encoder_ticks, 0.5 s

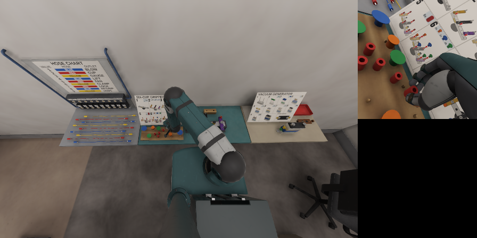R joints -34 80 104 -41 0, 438 276 43, 0 0 -100, 83 56 0, 13, tips 15 33 124, 24 61 125, 6 61 125. Torso joints 964. Head 0 62. Camera 5 174 1037, 47 0 -88, 0 -100 0
1658,2963,3227,1578,2046,13,15,33,124,24,61,125,6,61,125,964,2048,2754

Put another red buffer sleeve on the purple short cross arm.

1778,2850,3418,1502,2048,10,15,35,124,24,61,125,6,59,125,964,2049,2754
